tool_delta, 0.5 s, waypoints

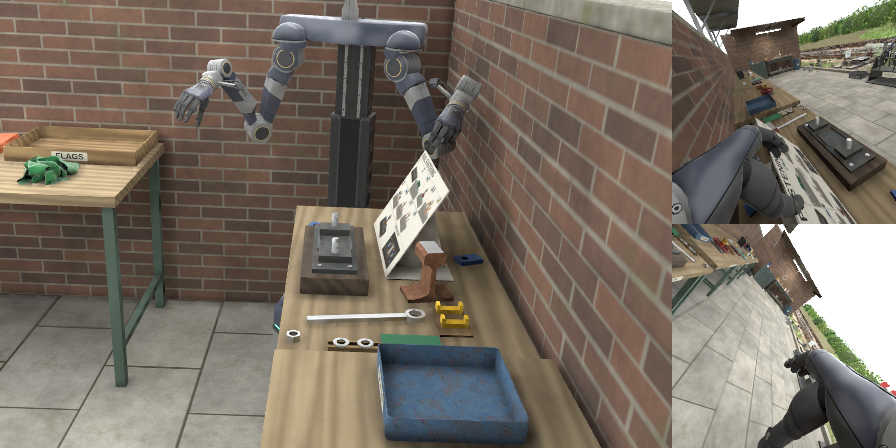R -465 527 2301, -30 91 -27, -20 -34 -92, 96, tips 15 -12 123, 21 106 124, 4 106 125, -13 107 122, -28 104 102. L 307 508 2032, -46 88 -11, 11 18 98, 63, tips 15 -8 125, 24 -85 126, 6 -86 125, -10 -40 66, -21 -39 60. Base. Camera 820, 2 36 93, 100 -5 0

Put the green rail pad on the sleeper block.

R500500500 L346436571506469451497t500498500i500502500m501502500r500500500l500499499 B500500500
